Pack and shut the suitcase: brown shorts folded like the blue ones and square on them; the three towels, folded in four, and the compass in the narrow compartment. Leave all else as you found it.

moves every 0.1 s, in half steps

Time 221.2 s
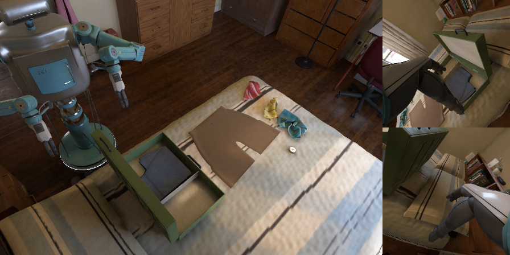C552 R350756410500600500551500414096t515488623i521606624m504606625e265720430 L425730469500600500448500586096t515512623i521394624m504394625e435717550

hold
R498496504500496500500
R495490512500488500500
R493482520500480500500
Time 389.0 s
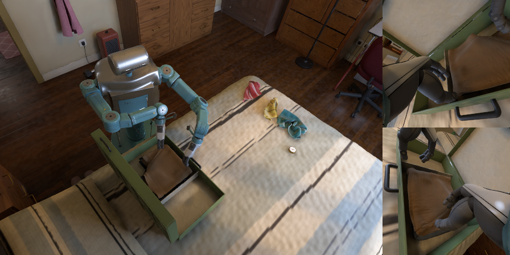C552 R476813459504600499494500400046t515516624i521577626m504577625e409762455 L520813432502600496547503588045t515483624i522423625m504423625e535790521

R456444498500470502500e443434471 L524442543502476502500
R454442500500470504500e441430477 L524442545504476502500
R454442500500472504500e441440481 L524442543504476502500
R456442498500472504500e439454483 L524442543502476502500
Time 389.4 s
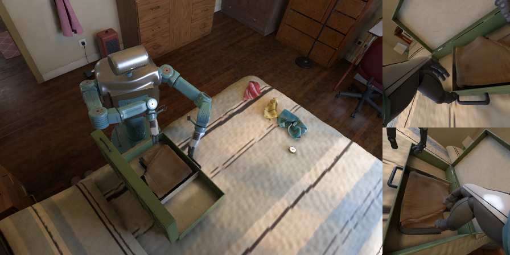C552 R468802458503600499513499401047t515516624i521578626m504577625e397748450 L524802440502600497533502594046t515484624i522423625m504422625e540787527

R456442498502472502500 L524442543502478502500
R456442500502472502500 L524442543504478502500
R456444498500472502500 L524444543504476502500
R462450498500474504500 L522450539502478502500
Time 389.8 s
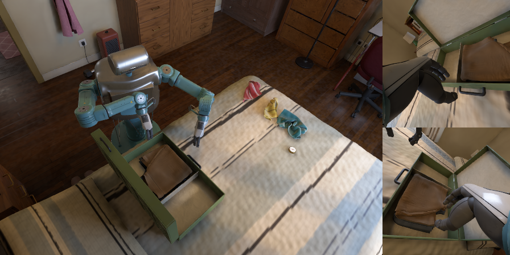C552 R457788458502600500536499407047t515516624i521578626m504577625e383742446 L530788451500600499514501599046t515484624i522423625m504422625e545781532

R470460499500480502500 L518458531502484500500
R480476499500488502500 L511474519502490500500
R492490500 L504490508
R500498500500498500500
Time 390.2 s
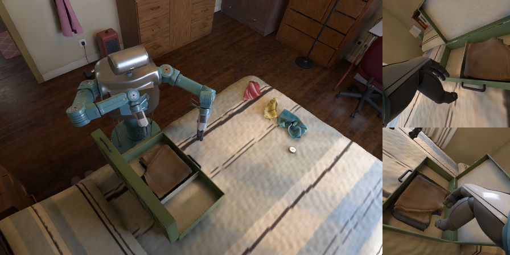C552 R453783458500600500545500411047t515516624i521578626m504577625e377740446 L532782455500600500505500600046t515484624i522423625m504422625e546779535

hold
hold
B499504503
R500500500 B496513511
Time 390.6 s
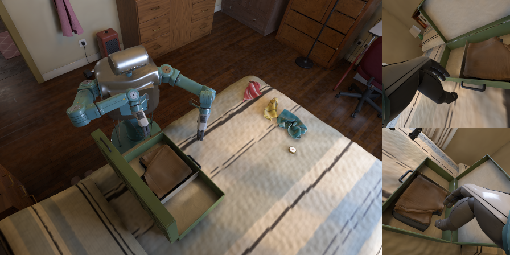C552 R453783458501600500545499411047t515516624i521578626m504577625e378740446 L532783456500600500505500600046t515484624i522423625m504422625e547779535

B493526522
B489538533
B486548542
B484555547
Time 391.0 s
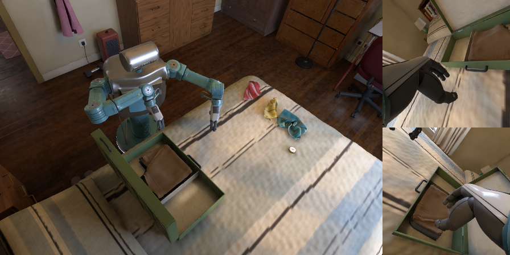C552 R476783473501600500554499416047t515516624i521578626m504577625e401740454 L555783478500600500496500600046t515484624i522423625m504422625e562779558

B482558550
B482558551
B483556549
B485550544
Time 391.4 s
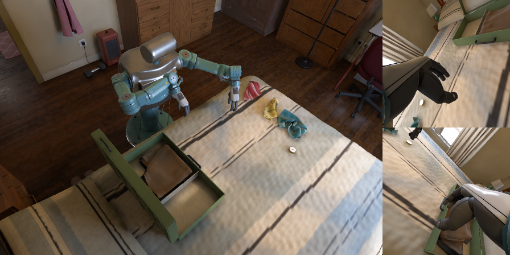C552 R507782498500600500565499424047t515516624i521578626m504577625e440740471 L585783514500600500482500598046t515484624i522423625m504422625e582779599

B487542536
L498498498 B491532527
B495519517
B498507507
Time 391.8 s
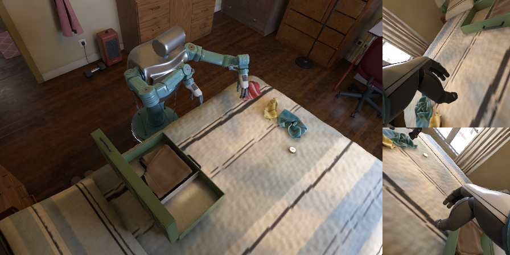C552 R528782521500600499572499431047t515516624i521578626m504577625e460740484 L604783545500600499472500596046t515484624i522423625m504422625e590779624

R496500496502500500500 B500505501
B500511499
B500520500
B500528501
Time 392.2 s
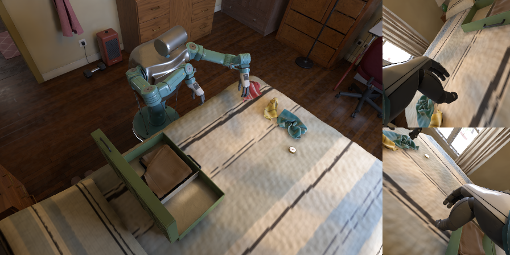C552 R531782524500600500572500431047t515516624i521578626m504577625e463740487 L607783548500600500472500596046t515484624i522423625m504422625e594779627

B501536501
B501542501
B500548501
B500554501
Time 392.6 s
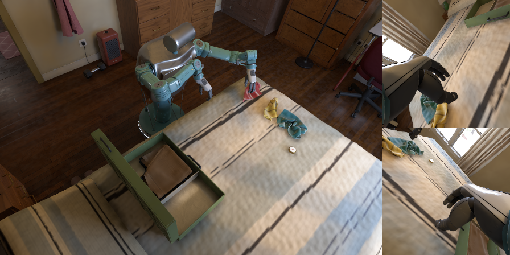C552 R545783536500600500573500431047t515516624i521578626m504577625e477740499 L621783560500600500472500596046t515484624i522423625m504422625e607778639

B500559501
B500563502
B501566502
B501568501
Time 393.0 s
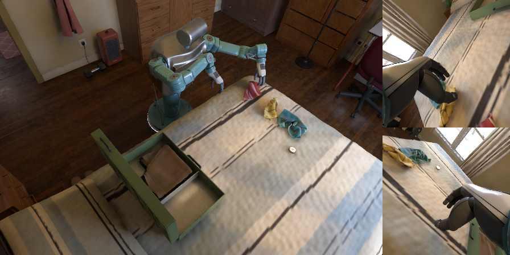C552 R563782552500600500573500431047t515516624i521578626m504577625e498740517 L639783577500600500471500596046t515484624i522423625m504422625e628778658

B501569501
B500570501
B500570502
B500569502
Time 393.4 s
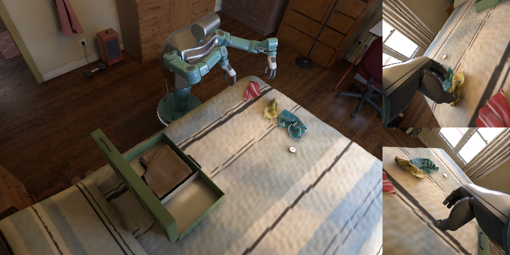C552 R589782576500600500573500432047t515516624i521578626m504577625e522740538 L665782601500600500471500596046t515484624i522423625m504422625e650778679

B501566501
B501563501
B501560501
B500555501
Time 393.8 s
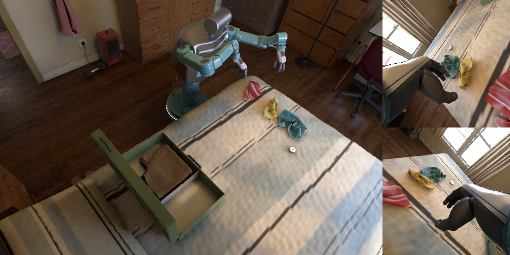C552 R611782595500600500573500432047t515516624i521578626m504577625e543740557 L686783620500600500471500596046t515484624i522423625m504422625e671778699

B500550501
B500544501
B501537501
B500530501
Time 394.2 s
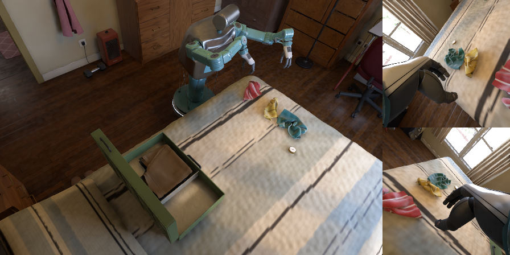C552 R626782608500600500574500432047t515516624i521578626m504577625e558740570 L701783634500600500470500595046t515484624i522423625m504422625e686778713

B500523501
B500515500
B500507500
hold
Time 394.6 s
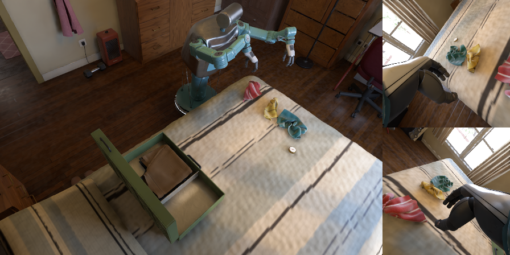C552 R631782613500600500574500432047t515516624i521578626m504577625e564740575 L707783639500600500470500595046t515484624i522423625m504422625e691779718

hold
hold
hold
R502514494t500501500i500499500m500499500 L490516494t500498500m500501500
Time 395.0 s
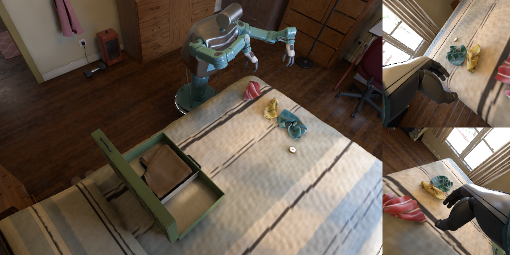C552 R631782613500600500574500432047t515516624i521578626m504577625e564740575 L706783639500600500470500595046t515484624i522423625m504422625e691778717

R503530488500502500500t500504500i500497500 L479532487
R505548482500504500500t501508499i500495499m500498499 L467552480502500500500t501493500i499503500m500502500
R507560480500504500500t500501500i500499500m500499500 L459562476t500498500i500501500m500502500
R507564478500504500500t500498500i500501500 L455568474502500502500t500497500i500501500m500501500
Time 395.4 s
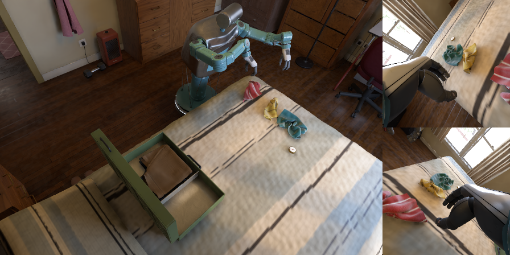C552 R632792610500600500572500431039t516521624i521574625m504576625e564746573 L700792635500600501470499595040t515479624i521424625m504424625e690784717

R507564476500504500500 L455568472502502502500t500491499i500505500m500504500
R507564476500504500500e496532492 L455568474t500499500i500500501m500501500
R507564476500504500500e498530494 L455566474502500500500t500503500i500501500
R507564476500504500500 L455566474i500499500
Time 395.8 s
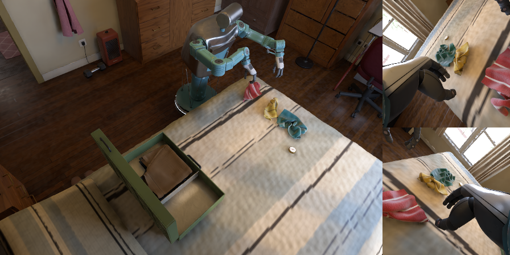C552 R633804606500600500570500429043t515518624i521576625m504576625e563753571 L692805630499600502471498596034t515476624i521426625m504426625e687791715

R507564476500504500500 L455568474502500502500
R507564478500504500500 L455568474502502502500
R507564478500504500500 L455568474502500500500
R507566480500504498500e498534498 L459570476502498500500
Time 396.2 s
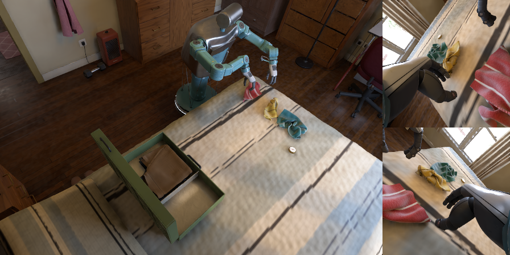C552 R635817601499600500568501427043t515518624i521576625m504576625e563762570 L682819625499600504471496596040t515480624i521426625m504426625e684799712

R507568482e500532500 L463572478
R509570488498502500500 L469576484500494500500
R510570495 L474578491500490500500
R508560498 L482566495500488500500
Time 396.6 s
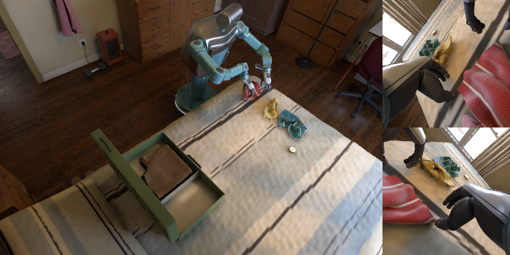C552 R637834597499600500567500426043t515518624i521576625m504576625e564770571 L674837620498600505467495594040t515480624i521426625m504426625e679807710

R504546498 L486548495500492500500
R502524498 L492526498500496500500
R502508500 L498510500
hold
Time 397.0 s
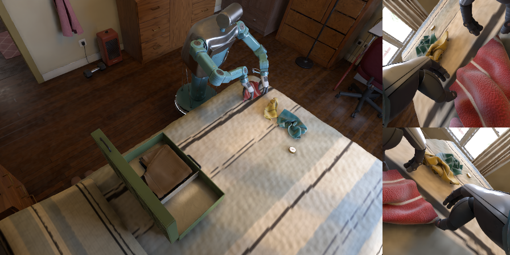C552 R638840597500600500567500426043t515518624i521576625m504576625e565774572 L672844620498600505463495593040t515480624i521426625m504426625e677810710

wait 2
L500500500
R498500500
R498500498
hold
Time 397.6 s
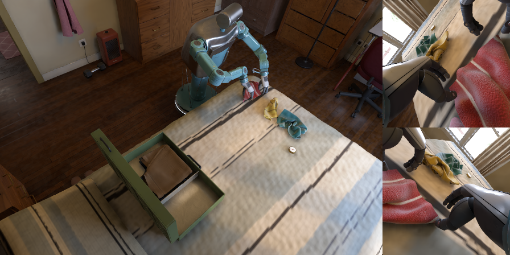C552 R637840597500600500567500426043t515518624i521576625m504576625e565774572 L672844620498600505463495593040t515480624i521426625m504426625e677810710

hold
hold
R500512502 L500508500
R498522504 L502516500
R498528504502500500500e502512502 L502520502
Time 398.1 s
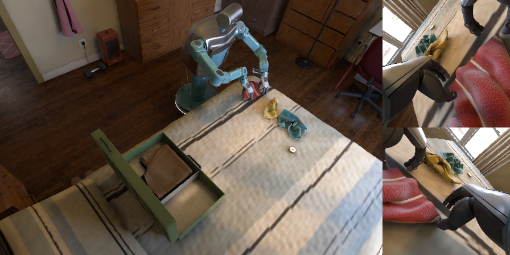C552 R637842597500600500567500426043t515518624i521576625m504576625e565775572 L672845620498600505463495593040t515480624i521426625m504426625e676811711

R498526502e500510502 L502518502
R498528502e500510502 L502518502
R498526504500500498500 L502516502
R500516502 L502512502
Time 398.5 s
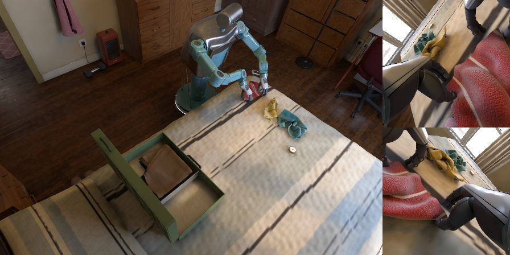C552 R637848598500600501567500426043t515518624i521576625m504576625e565778573 L673849620498600505463495593040t515481624i521426625m504426625e675812712

hold
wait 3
L500502500
hold
L500504500
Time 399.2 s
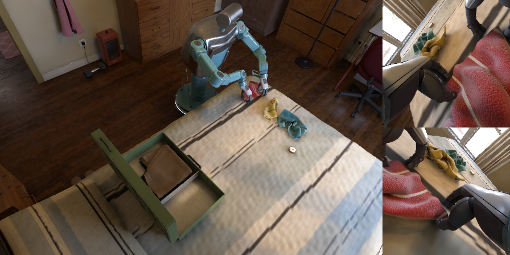C552 R637849598501600500567500426043t515518624i521576625m504576625e565778573 L673850620498600505463495593040t515481624i521426625m504426625e675812712

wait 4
L500504500
Lt500500501
hold
Li500499501
hold
Rt500505500i500495500m500495500 Lt500494499i500504500m500505500
Li500506500
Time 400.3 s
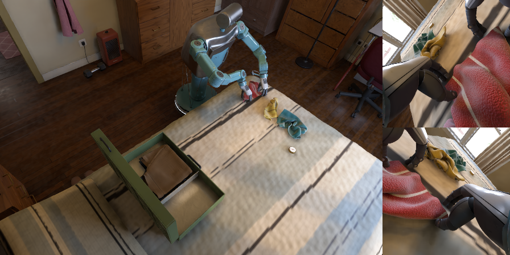C552 R637849598501600500567500426041t515518624i521575625m504575625e565778573 L673850620498600505463495593038t515480625i521427626m504427625e675812712

Ri500495500m500495500 Lt500494500m500505500
Rt500504500i500495500m500495500 Lt500496500i500506500m500505500
Rt500504500i500495500m500495500 Lt500496500i500506500m500505500
Rt500504500i500495500m500495500 Lt500494500i500506500m500505500
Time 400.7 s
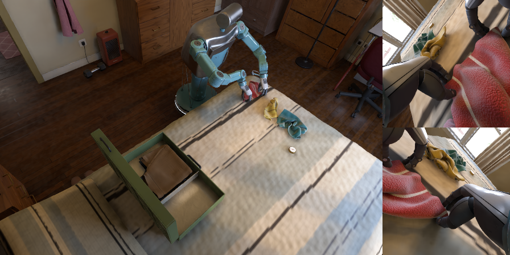C552 R637849598501600500567500426029t515524624i521568625m504568625e565778573 L673850620498600505463495593027t515476625i521433626m504434625e675812712

Rt500504500i500495500m500495500 Li500506500m500505500
Rt500504500i500495500m500495500 Lt500494499i500507499m500505500
Rt500504500i500495500m500495500 Lt500493499i500507499m500505500
Rt500505500i500494500m500495500 Lt500496499i500506500m500505500
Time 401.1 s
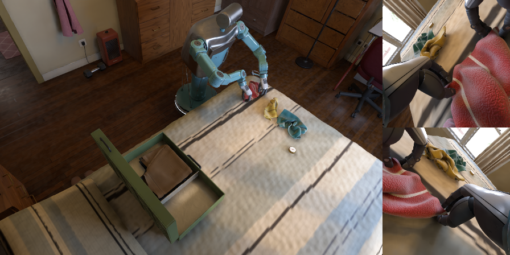C552 R637849598501600500567500426019t516528624i521562626m504562625e565778573 L673850621498600505463495593017t515472625i521441625m504440625e675812712

Rt500505500i500494500m500495500 Lt500499500i500504500m500505500
Rt500505500i500494500m500495500 Li500505500m500505500
Rt499505500i500494500m500495500 Li500506500m500505500
Rt499505500i500494500m500495500 Lm500505500
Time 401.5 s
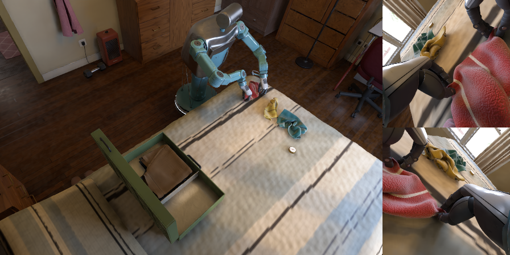C552 R637849598501600500567500426008t516533625i521556626m504557625e565778573 L673850620498600505463495593012t515472625i521446626m504445625e675812712

Rt500505500i500493499m500495500 Li500506499m500505500
Rt500506500i500493498m500495500 Li500505499m500505500
Rt500507499m500494499 Lt500496499i500502499m500501499
Rt500505499i500496499m500498499 Lt501490498i499504499m500501499
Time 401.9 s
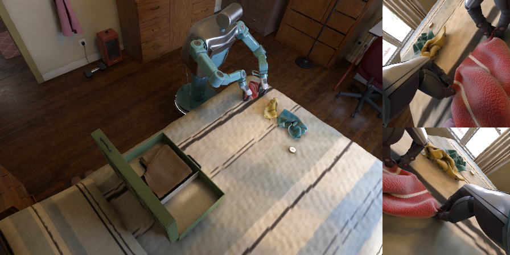C552 R637849598501600500567500426002t515535626i522552626m504552626e565778573 L673850620498600505463495593006t515472625i521452625m504451626e675812712

Rt501511497i499493497m500497498 Lt501485496i499506497m500502498
Rt501516495i498489496m500496498 Lt501483496i499508497m500503499
Rt502519494i498487495m500494497 Li499508497m500503499
Lm500502499
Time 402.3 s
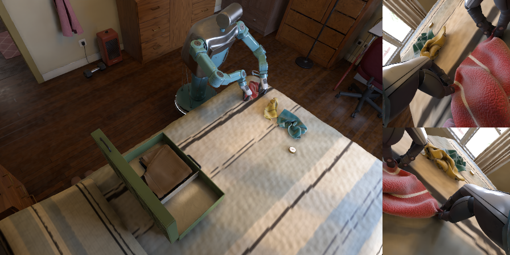C552 R637849598501600500567500426001t515535626i521551626m504551626e565778573 L673850620498600505463495593001t515469624i521452625m504452624e675812712

Lt501485496i499509496m500503499
Li499509496
Lm500503499
Lt501484496
hold
hold
hold
Lm501503498
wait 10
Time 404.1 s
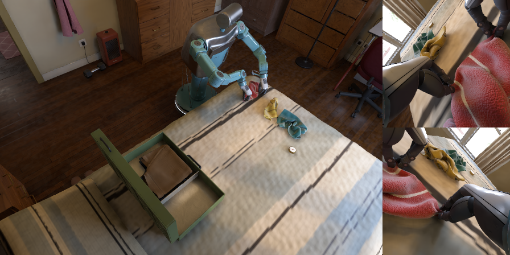C552 R637849598501600500567500426000t514535626i521550626m503550625e565778573 L673850621498600505463495593000t515468625i521452625m505453625e675812712

R498488498 L498488502498498500500
R496472498498498500500 L494472504494498498500
R494452498496496498500 L492452506492498498500t501485495
R492442498496496498500 L492438510492498496500
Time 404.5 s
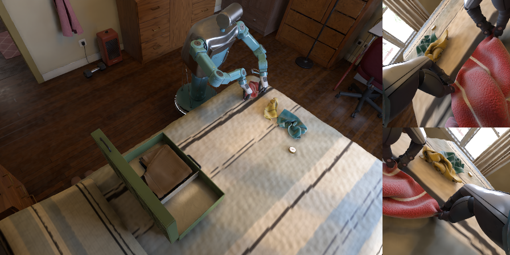C552 R636843598501600499568498427000t514535626i521550626m503550625e564775571 L672845621499600502462498592000t515467625i521451625m505452625e676811713

R490438496498496498500 L491432512492496496500
R490438496498496498500e485458489 L490432509492496496500
R490438494496494498500e485456489 L488434505492498498500
R490438492494496496500e481460489 L488436503492498498500
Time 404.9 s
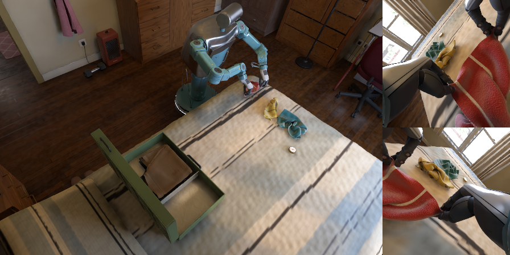C552 R634830597503600497570495429000t515535626i521550626m503550625e560767569 L670830623502600495460505591000t515467625i521451625m505452625e678808713

R489438487494496494500 L486436497492496496500
R485436483494496494500 L482436491492496496500
R485436481492496494500 L481436489490498496500
R485436481492496494500 L483436489490498496500
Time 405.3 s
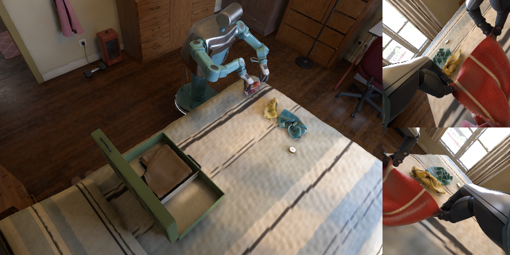C552 R631816593508599492572489431000t514535626i521550625m503550625e554760566 L666817621505599489458512590000t515467625i521451625m505452625e680805709

R485436483492494494500e466462492 L483436489492498496500
R485438483494494494500e464462494 L483436487492498496500
R487438483494496492500e464468494 L483438489492498496500
R487436483492496492500e462472494 L483436489490496496500
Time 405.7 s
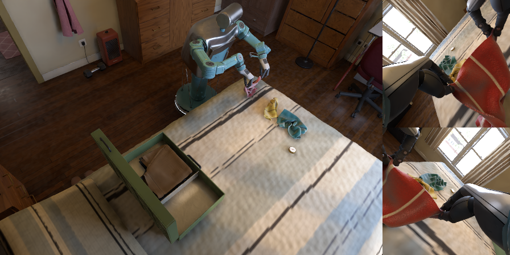C552 R629802589514598488574481435000t514535626i521550625m503550625e546753565 L663803619509598483457519588000t515467625i521451625m505452625e680801700

R485438481492496494500e462474496 L481438487490496496500
R483438479494496494500e458474498 L481438485490498496500
R479440475494496492500e450478498 L479442479490498496500m500504498
R477444471492496492500 L479444473490498496500
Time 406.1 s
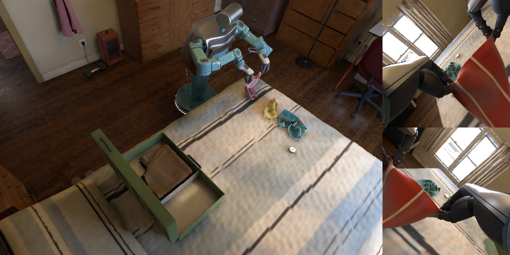C552 R626791586519597484574475438000t514535626i521550625m503550625e537747564 L659791616512597477456526586000t515467625i521451625m505452625e680795691

R476446469492498492500 L477444471490498494500
R477444471492498492500 L477444471490498494500e492460454
R477444471493496490500 L477444471490498496500e490458457
R476444469495496490500 L479444471490496496500
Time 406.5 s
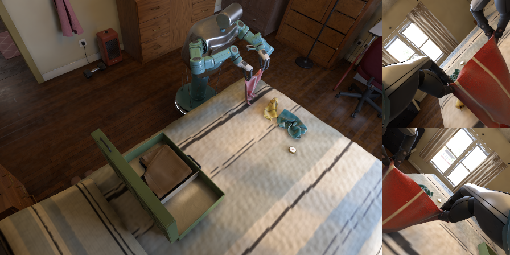C552 R620777578527594478574465442000t514535626i521550625m503550625e526745564 L654778609516594469456535583000t515467624i521451625m505452625e678787681

R476444469494498492500 L477444471490498494500
R478444469492498492500 L477444471488498493500
R477444471492496492500 L477444471488498493500e493446472
R477446471492496492500 L477446473490498496500e503428482
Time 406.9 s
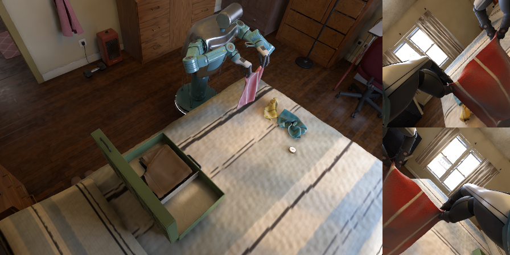C552 R616765572534591475573458445000t514536626i521550625m503550625e516745566 L650766602521590463456543579000t515466624i521451625m505452625e675778673

R479454475494498492500 L481454477492498496500e504432492
R485466481496498494500 L487466483494498498500e502448496
R493482490 L492482492496500498500e502472500
hold
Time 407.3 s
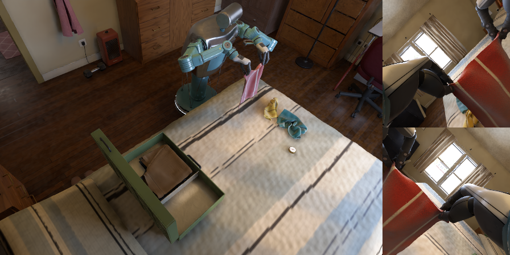C552 R612758568538589473572454448000t514536626i521550625m503550625e510745567 L647758598524588459456547576000t515466624i521451625m505452625e676767672

hold
hold
hold
hold
